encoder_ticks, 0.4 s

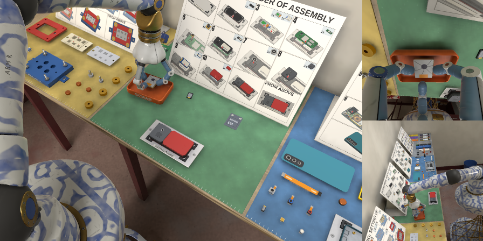R joints -51 64 -52 79 48 75 98, 520 193 28, -22 -5 -97, -26 -96 11, 37, tips 0 -26 133, 25 16 133, -20 11 131. Torso joints 539. Base. Camera 141 -272 647, 44 39 -81, 65 -76 -1
1464,2780,1454,2948,2596,2899,3165,37,0,-26,133,25,16,133,-20,11,131,539,0,0,2048

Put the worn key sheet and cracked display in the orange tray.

1469,2791,1462,2953,2604,2885,3165,22,0,-23,132,22,11,131,-19,11,131,539,0,0,2048
